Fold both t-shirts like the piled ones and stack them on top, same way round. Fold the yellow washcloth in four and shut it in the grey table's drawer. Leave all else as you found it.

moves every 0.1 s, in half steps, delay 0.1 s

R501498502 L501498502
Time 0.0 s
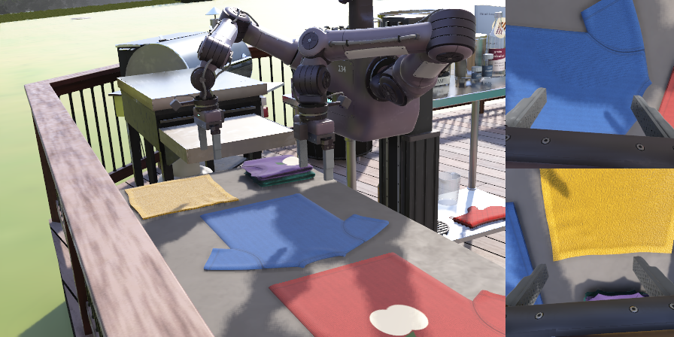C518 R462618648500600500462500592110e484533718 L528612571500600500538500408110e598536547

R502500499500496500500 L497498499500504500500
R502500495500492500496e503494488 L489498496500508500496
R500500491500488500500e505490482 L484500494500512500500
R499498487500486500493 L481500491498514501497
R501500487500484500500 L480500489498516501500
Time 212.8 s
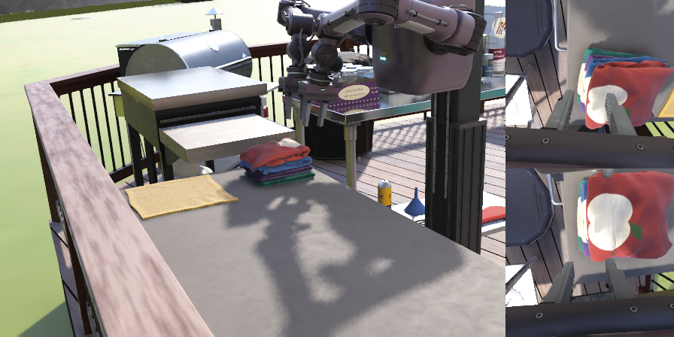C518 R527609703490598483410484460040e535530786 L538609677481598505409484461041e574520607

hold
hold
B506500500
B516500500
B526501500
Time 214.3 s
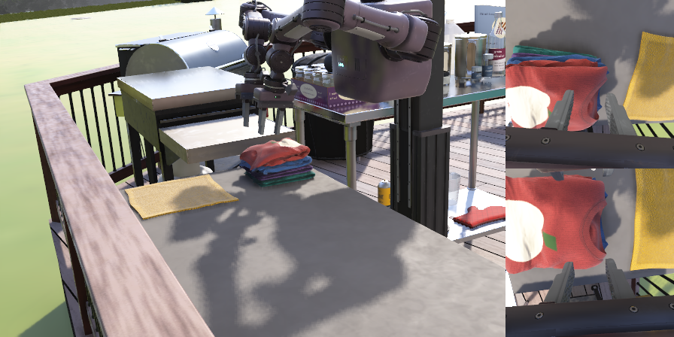C518 R493609688490598483410484460040e502530772 L504609662481598505409484461041e541520592

hold
R501500497
hold
hold
hold
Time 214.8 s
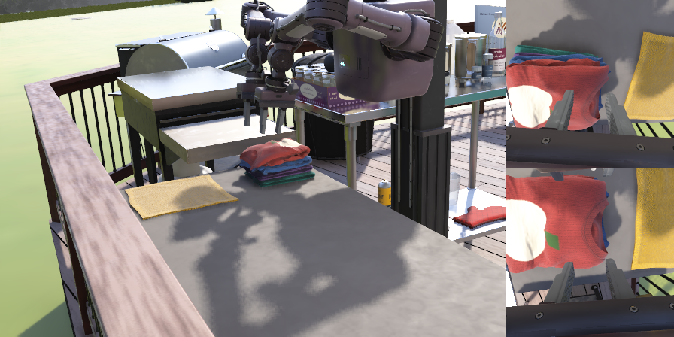C518 R494609688490598483410484460040e502530772 L505609662481598505409484461041e541520592

hold
hold
hold
R491500500502500499500 L493500490499500498500
R480500500504500498500e495488489 L486500482498500496500
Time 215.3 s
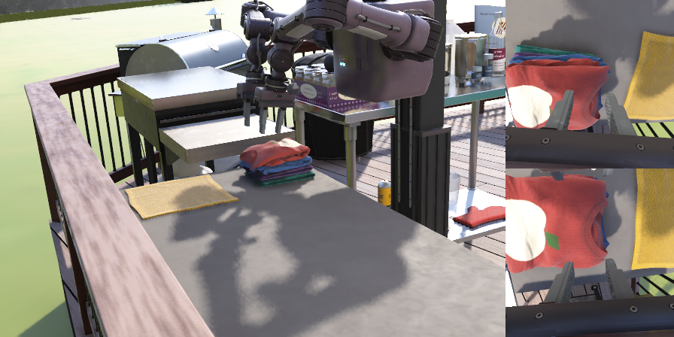C518 R493609688490598483410484460040e501530772 L504609661481598505409484461041e541520592

R473500499504502498500e495478485 L481500478498500496500
R469498499504502498497e495480485 L481500476498500496497
R468498501506502499500e492484482 L478500475498500495500
R464500503506502499500e490488478 L474500472498500495500
R461500500505502498500e488494477 L472500471496500495500
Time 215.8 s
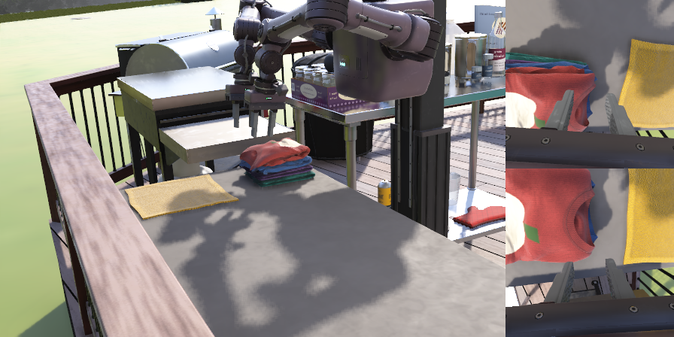C518 R484610688492599488409488461037e500525767 L497610655486599503408488461041e542520591

R459502501507502497500e486494473 L473502468495500493496
R459502501508502499500e486486469 L471502469497500493500
R458502499508502499500e488476464 L471504469497500493500
R458502499507502497500 L471504469495500493500e494492520
R459502501508502499497 L471506469497500493497e494484527
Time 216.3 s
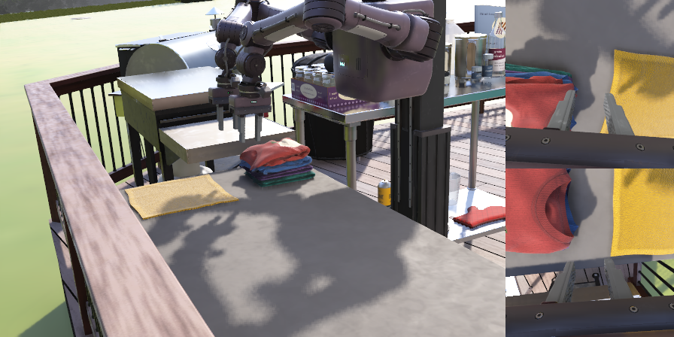C518 R471611688495600495408493462037e497522759 L488611646493600499408493462037e540519594

R460508503505500498500 L467508469
R456514500503500497495 L465514470501500497500
R455522498 L466522467500500496500
R457528497502500499500 L466530467500500496497
R462534497503500497500 L471534474
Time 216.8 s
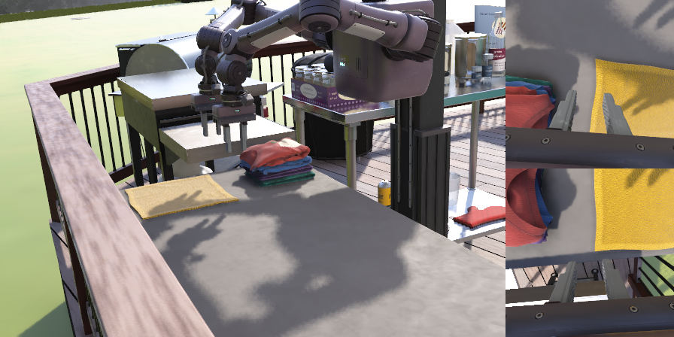C518 R458616689498600499408497462032e493523752 L478616638498600499408498462031e538522598

R468538497 L475536478502500499500
R479538498501500497500 L485538485501500497500
R489538500501500497497 L493536490
R496538500500500500500 L498538495
R497536499e493514484 L498538496
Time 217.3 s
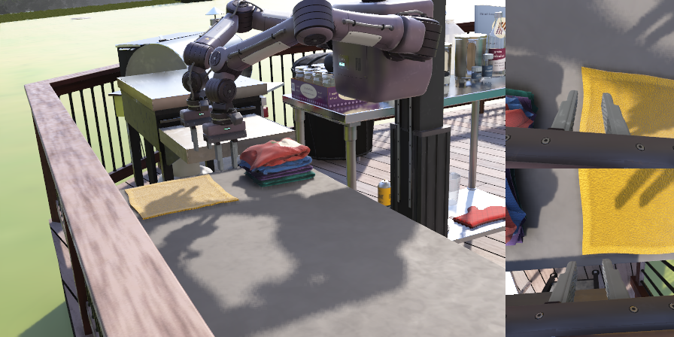C518 R452627688501600500408501462032e490529746 L473627634500600500407500462031e535529601

R499536498 L501538497
R500536500 L500536496
R502536499 L501534497
R501532497 L504532498
R502528499 L504530498e495518509
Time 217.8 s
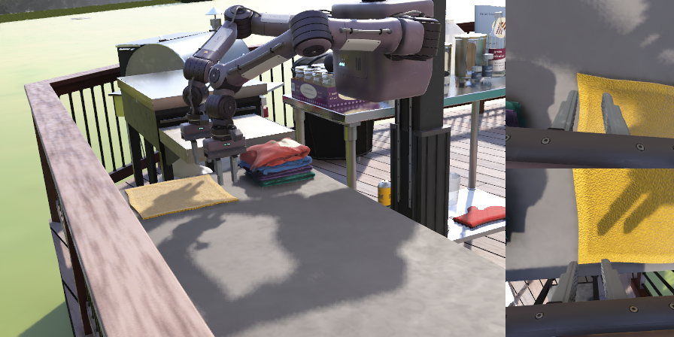C518 R451638688500600500408500462029e489533743 L473638633500600500408500462031e533535602

R503522501 L504526498e495512513
R503512501 L502512499e496510511
hold
L504498498
hold
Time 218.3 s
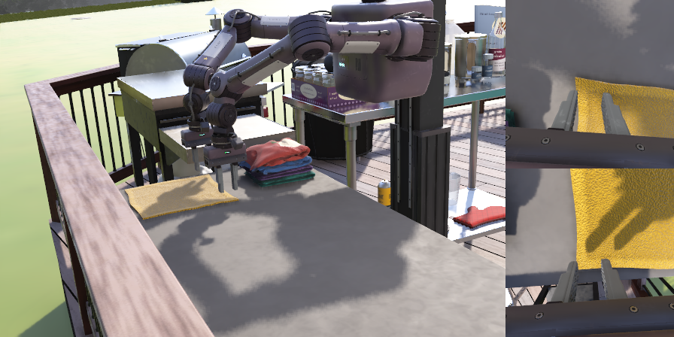C518 R451641688500600500408500462029e488535743 L473641633500600499407500462031e533537603

hold
hold
hold
R503498497 L503498497
hold
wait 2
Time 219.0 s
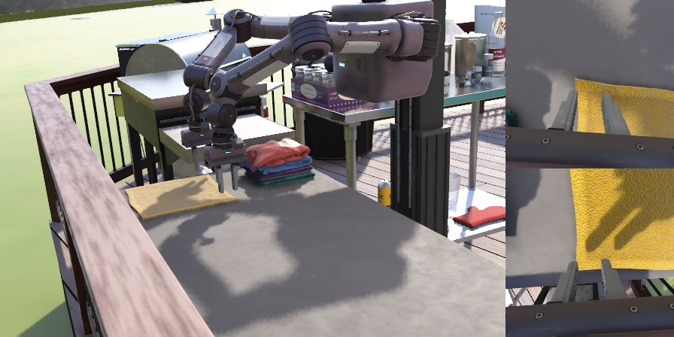C518 R451641688500600500408500462029e488535742 L473641633500600500408500462031e533537603

R503502501 L503502501
R503506501 L503506501
R503510501 L504510500
R502512499 L504512500
R502512499 L503514501
R502512499 L503514501
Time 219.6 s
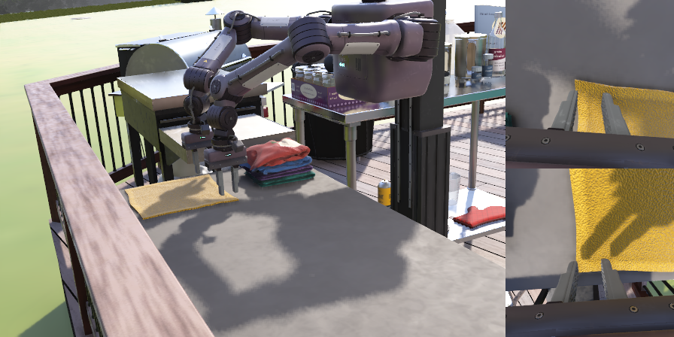C518 R451644688500600500408500462029e488537742 L473644633500600499408500462031e532539603

R503514501 L503514501
R503514501 L503514501
R502510499 L504512500
R504506498 L504508500
hold
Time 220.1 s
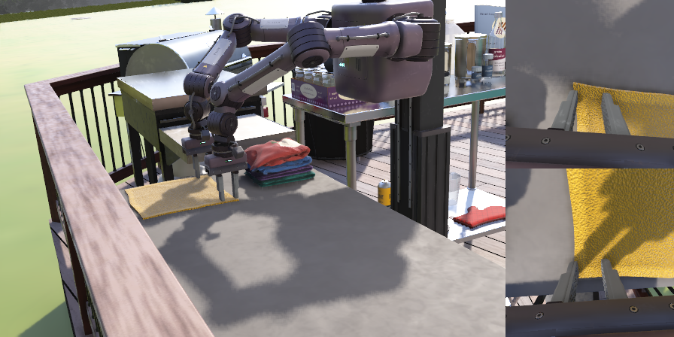C518 R451648688500600500408500462029e488539741 L473648634500600499408500462031e532541604

R502502499500500500494 L504504500502500499492
L502504499
R499502498500500500490 L499502498500500500490
R497502497 L497502497
R497502497500500500495 L497504497500500500490
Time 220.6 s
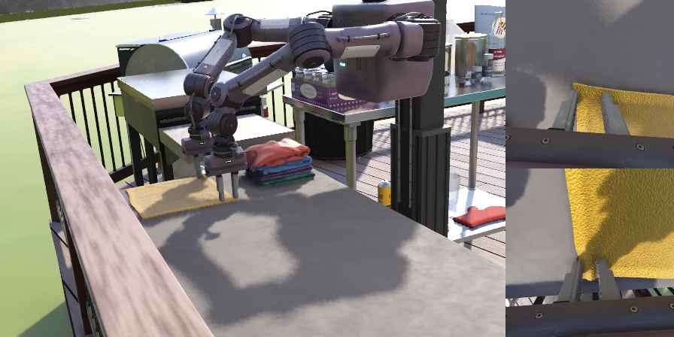C518 R451648688500600500408500462019e487539740 L472648634499600500408499462021e532542605

R497502497 L498504495
R497502497500500500496 L498504496500500500496
R495502498 L498504495
R497502497500500500497 L498502495500500500497
R497502497 L496504495
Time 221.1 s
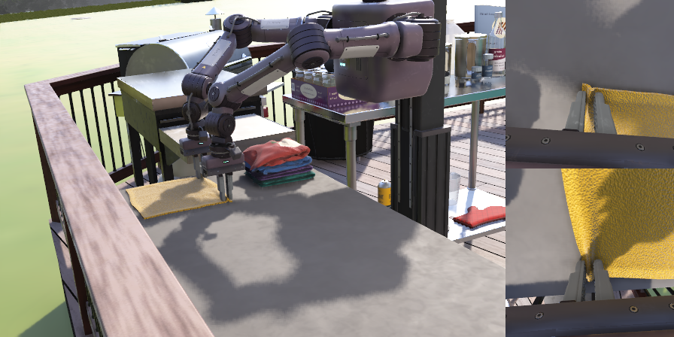C518 R449648687500600500408500462005e487540739 L470648633499600500408499462006e532542606

R497502497 L498504496
R497502497
L501504497
R502502499
hold
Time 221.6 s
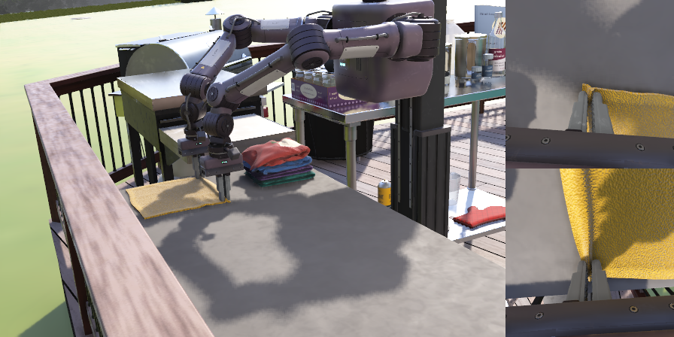C518 R448648687500600500408500462005e487540738 L469648633499600500408499462006e531543606

R502502499
L503504497
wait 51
R499494498 L501496497
R499486498 L501486497
R499480498501500502500 L501480497
R501474497499500503500 L503474497499500503500
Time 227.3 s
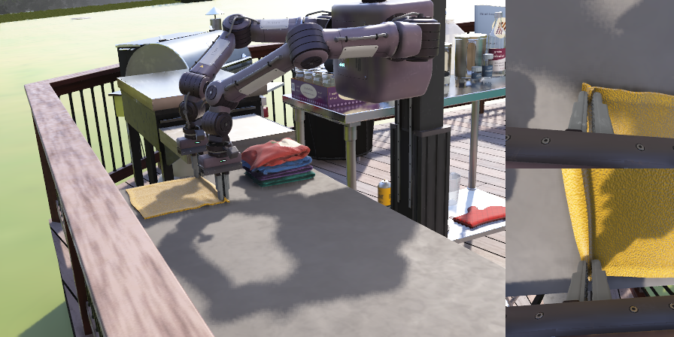C518 R447646687500600500408500462005e487539739 L469646632500600500408500462006e532541606

R501470497499500503500 L503472497
R499470498499500503500 L503472497499500503500
R499470498499500503500 L501470497499500503500
R497468499 L499468498499500503500
R497466497499500503500 L498466496499500503500
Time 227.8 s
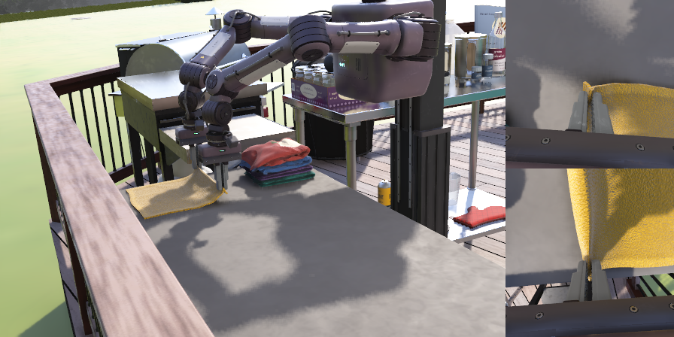C518 R446638686498600499408497462005e488535741 L468638632497600499408497462006e533536603

R498466496500500504500 L500464496499500503500
R498462496 L500464496499500503500
R498462496499500503500 L500462496499500503500
R497460497 L500460496499500503500
R497458499499500503500 L498458496
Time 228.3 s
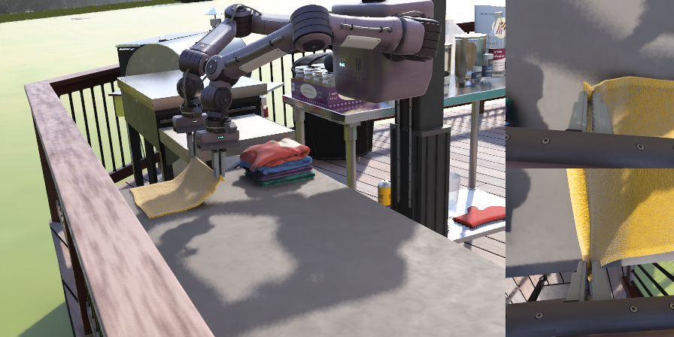C518 R445628685495600498408494462005e489530743 L467628631494600498408494462006e534530602

R497456497 L498458496498500501500
R498458495 L498458495499500503500
R496456495499500503500 L498458495
R498454495e504478494 L497456493499500503500
R498454495499500503500e505474491 L498454495
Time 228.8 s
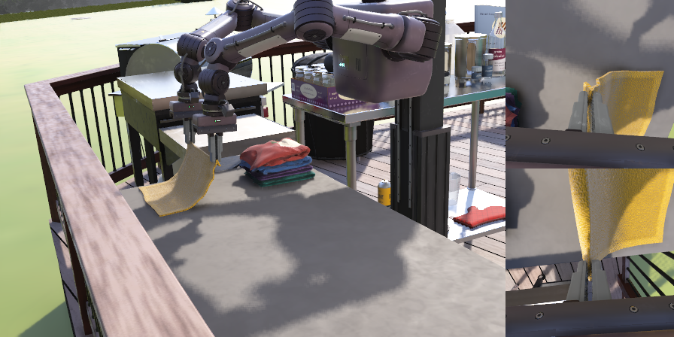C518 R443616684493600496408492462005e491525744 L465616630492600497408492462006e536524601

R498456495e505478491 L499454494499500503500
R500456496501500502500e503486492 L500456496
R500454496502500504500e504486494 L500456496499500503500
R502456495e504486494 L504456494
R506454493498500501500e505482491 L508456492
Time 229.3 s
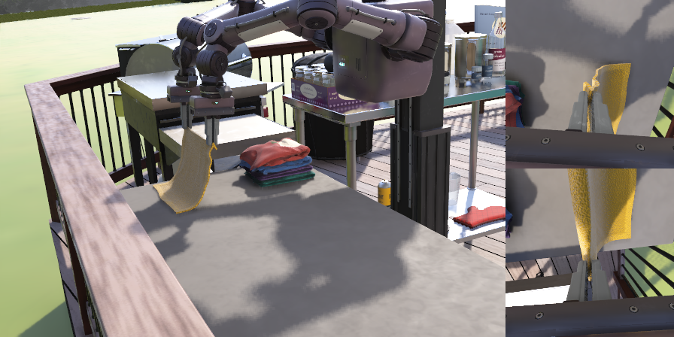C518 R442604683491599496408490462005e492520744 L465604629490599496408490462006e538517601

R511454491e508472488 L509454490
R515452489e510466483 L514452487
R517452484e509470481 L518452486e516468497
R519454483e511470480 L521456482e520464500
R521460482e513468479 L522460480e519472494
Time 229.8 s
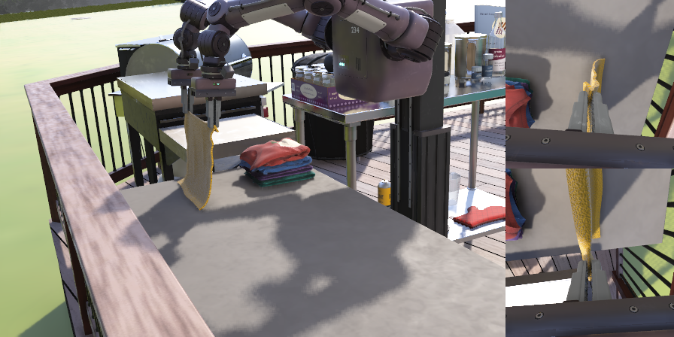C518 R445591680491599496408490462005e496511742 L468591625490599496408490462006e543508599

R522466480 L522466480e517482488
R522472480 L522476480e514488487
R522480480 L522482480
R521486478502500499500e505486476 L521486478
R521490478e508480473 L523490477499500498500
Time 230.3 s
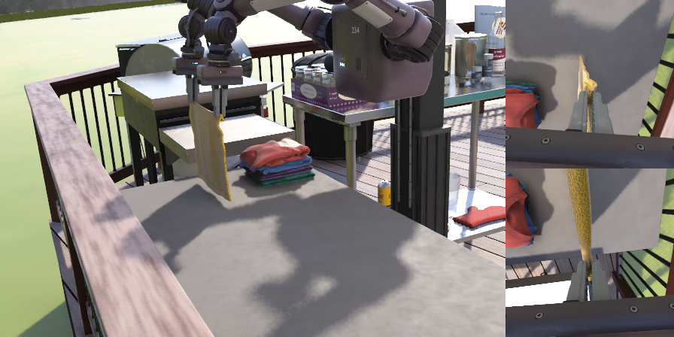C518 R450584674491600496408490462005e498505739 L473584620490599496408490462006e549504594

R523492477e505486476 L524492476501500497500
R523492477499500498500e501494478 L524494476
R524494476 L524494474e516490486
R524496476502500499500 L524494474499500498500e518484492
R524496476502500499500 L524494476e516488491
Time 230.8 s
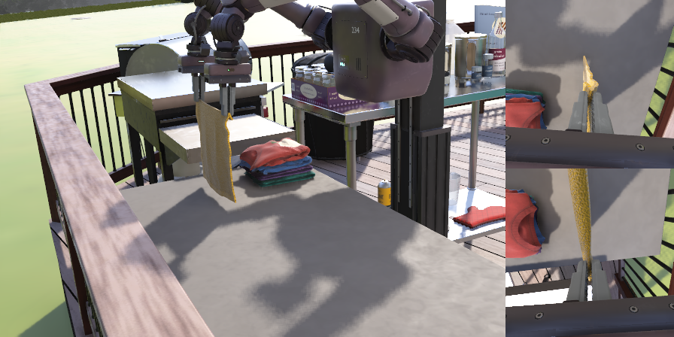C518 R456583667492600497408491462005e499502734 L479583613492600497408491462006e554501589

R523496477 L523496477e514496487
R522496480 L521498478502500499500e511500486
R520498480501500497500e503494477 L521498478
R518498481e507490475 L521498482499500498500
R517498484e506492480 L517498484499500498500
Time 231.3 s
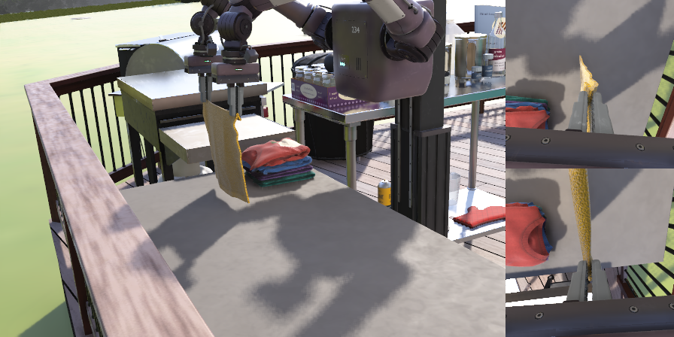C518 R461583661494600497408493462005e500501729 L484583607493600497408492462006e559499584

R510498493
L504498498
hold
hold
hold
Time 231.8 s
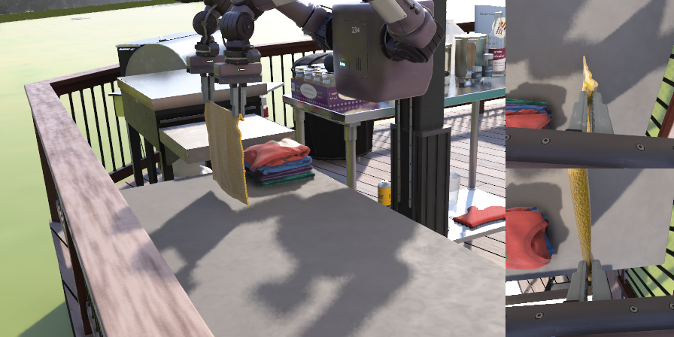C518 R462582660494600497408493462005e501500729 L485582606494600497408493462006e560499584

hold
hold
hold
hold
hold
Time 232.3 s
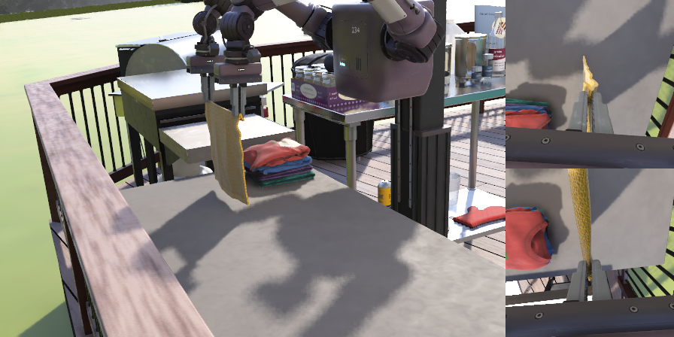C518 R462582660494600497408493462005e501500729 L485582606494600497408493462006e560499584

B500506500
B499518500
R505498498 B497531500
B496542500
B496550500
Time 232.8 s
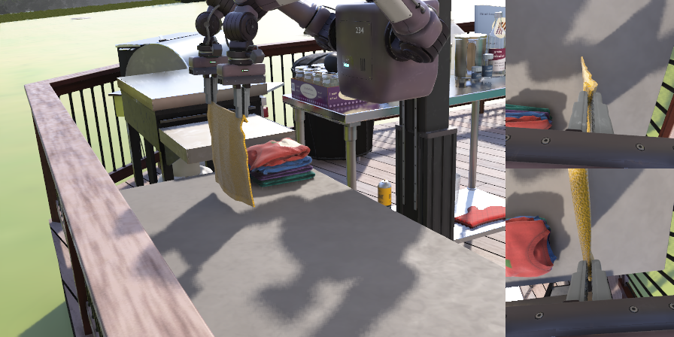C518 R468583650494600497408493462005e507500718 L490582596494600497408493462006e566499572

B496555500
B495555500
L501500506 B496552500
B496545500
B497536500
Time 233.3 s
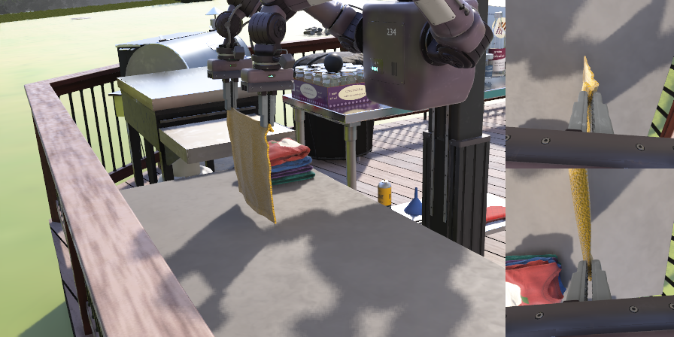C518 R482582623494600498408493462005e520500692 L504583568493600497408493462006e579499547

B498524500
B499512500
hold
hold
hold
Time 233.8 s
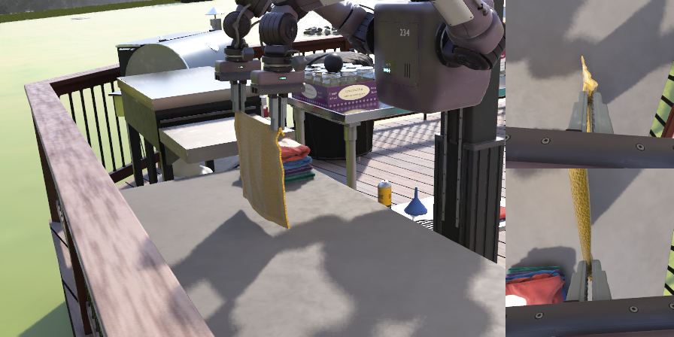C518 R484583618494600497408493462005e523500686 L507583563494600497408493462006e582499541

hold
hold
hold
hold
hold
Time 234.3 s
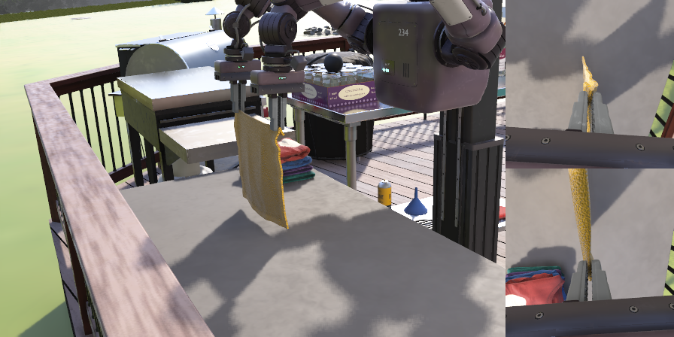C518 R485582617494600498408493462005e523500686 L507583563493600497408493462006e582499541

hold
hold
hold
hold
hold
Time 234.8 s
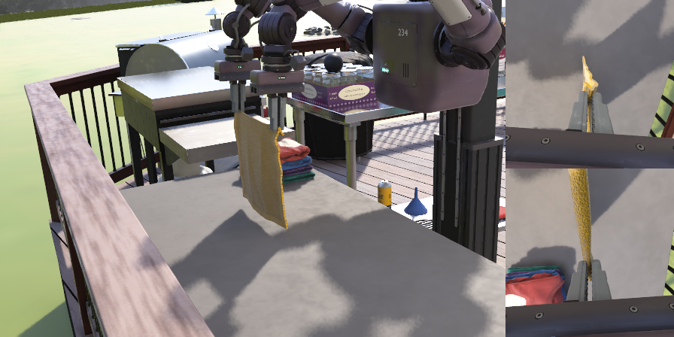C518 R485582617494600497408493462005e523500686 L507583563494600497408493462006e582499541

hold
R511498504 L511498504
R520498506 L520498506
R526498508 L526498508
R528500509 L530500509
R533500510 L533500510
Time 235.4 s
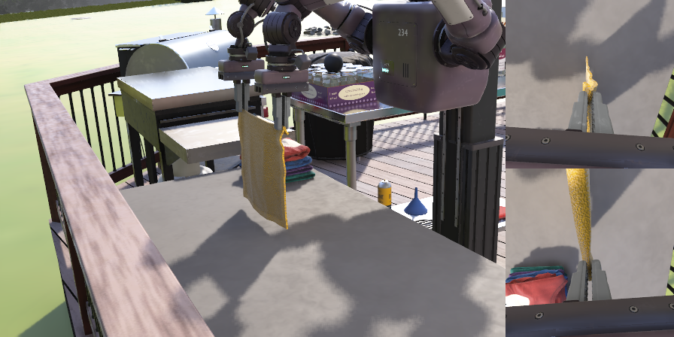C518 R488582619494600497408493462005e523500689 L511583564493600497408493462006e585499538

R535500511 L533500511
R536502512 L536500512
R539502513 L540502511
R539500513 L540500511
R541500513 L541500513
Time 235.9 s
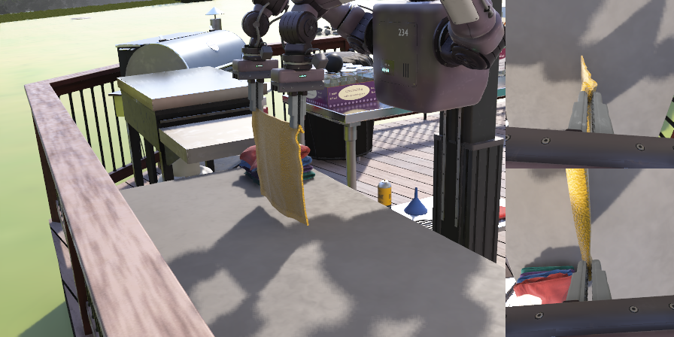C518 R498583622493600497408493462005e524500695 L520583567493600497408493462006e591499533

R541502513e505498515 L541502513e516496491
R538504512e506496513 L539502513
R536502512e503498512 L536502512
R533502511e509492511 L535504511
R531504510e514484507 L533504510
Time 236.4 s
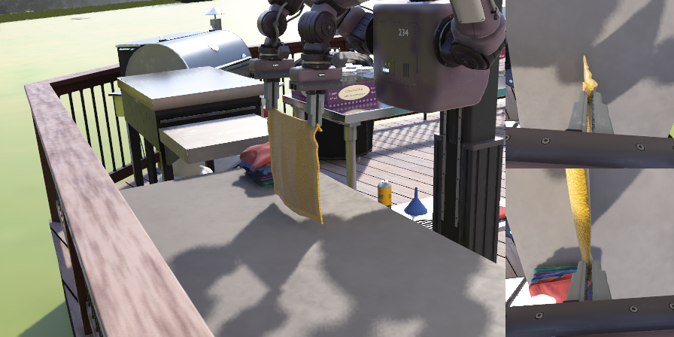C518 R508584625493600497408493462005e526498699 L530584571493600497408493462006e596499530

R531504510e510490507 L530502509
R526502508e503498507 L526500508
R520502506e500502504 L518502507
R508504503e497502499 L508506503
R498510501 L497510499
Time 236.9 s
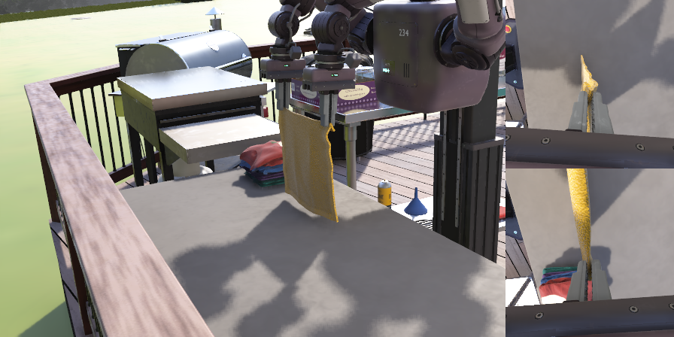C518 R515585627494600497408493462005e527497701 L537585572493600497408493462006e598499529

R492514497 L492514497
R492514497 L492514497
R492514497 L492514497
R489514496 L491514495
R487514495 L489514494
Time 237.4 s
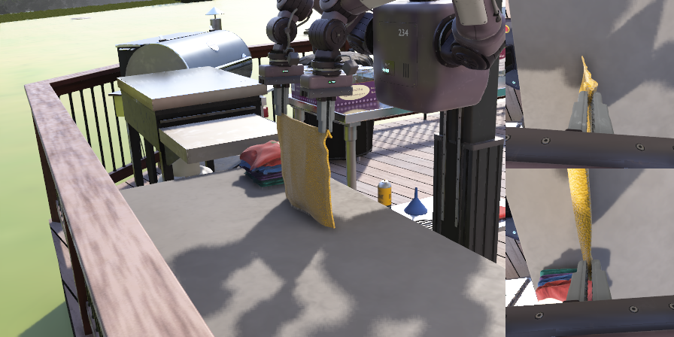C518 R512589626494600498408493462005e525499699 L534589571494600497408493462006e595501529

R486514493e484516489 L486514493
R484514494 L483516492
R482514493 L482516493
R479516492 L480514494
R479516492 L479514492
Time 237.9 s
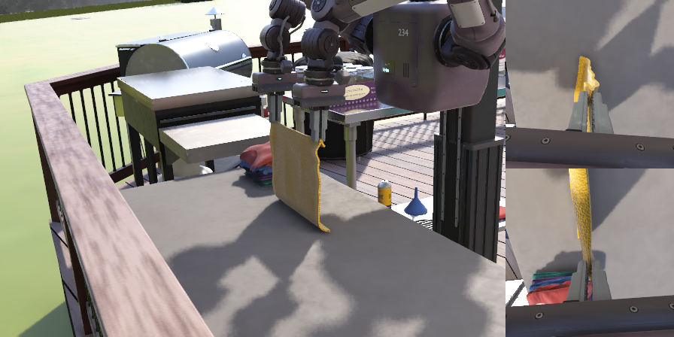C518 R507594624494600498408493462005e522502696 L529594569494600497408493462006e591503529

R479514492 L478516490
R479514492 L478516490
R476518491 L478516490
R476518491499500503500 L479518492
R478518490 L477518493e481506511
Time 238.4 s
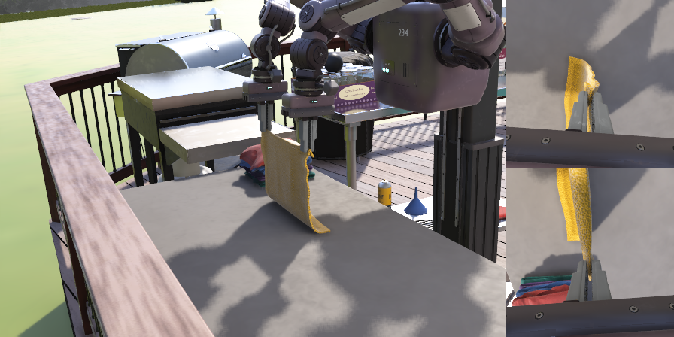C518 R500599621494600498408493462005e520505692 L522599566494600497408493462006e587506531

R478518490 L476518491499498503500
R477520493498500501500 L478520490
R477520493499500503500 L478520490499500503500
R476520491499500503500 L476520491
R478520490499500503500e495508478 L478520490499500503500
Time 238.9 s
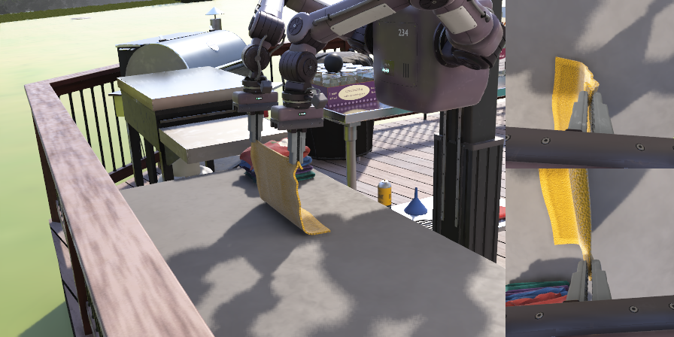C518 R493604618492600497408492462005e517509687 L515604564492600497408492462006e582509533

R478520490 L478520490
R478518490 L478520490
R477520493499500503500 L478518490499500503500
R477520493 L479520492
R479520492 L479520492499500503500
